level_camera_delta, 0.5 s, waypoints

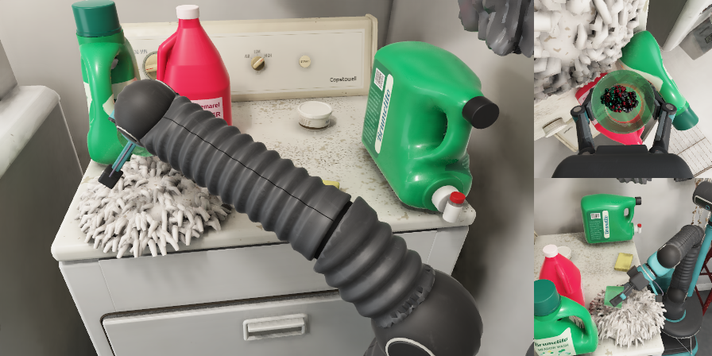R -220 331 614, -33 54 78, -82 -57 4, 72. Camera 446, 0 57 82, 100 0 0

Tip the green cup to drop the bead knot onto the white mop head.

R501507500533456438490
